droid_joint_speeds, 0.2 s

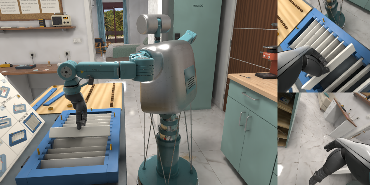R joints 28 112 -79 143 -10 -32 102, 261 -394 795, -8 0 -100, 100 0 -8, 96, tips 15 -12 123, 21 106 124, 4 106 125. L joints 93 132 -82 94 94 -95 -92, 70 693 966, -38 49 -79, -43 66 62, 3, tips 15 -39 124, 21 -57 125, 4 -56 125. Torso joints 245. Base. Camera -499 1140 1340, 52 -79 -33, -84 -54 -2

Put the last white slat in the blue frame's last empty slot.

[0.00, 0.00, 0.00, 0.00, 0.00, 0.00, 0.00, 0.00, 0.000, 0.000, 0.000, 0.000, 0.000, 0.000, 0.000, 0.000, 0.000, 0.00, -0.02, -0.03, -0.05, 0.00, 0.00, 0.00, 1.00, 0.000, 0.000, 0.000, 0.000, 0.000, 0.000, 0.000, 0.000, 0.000, 0.000, 0.000, 0.000, 0.00]
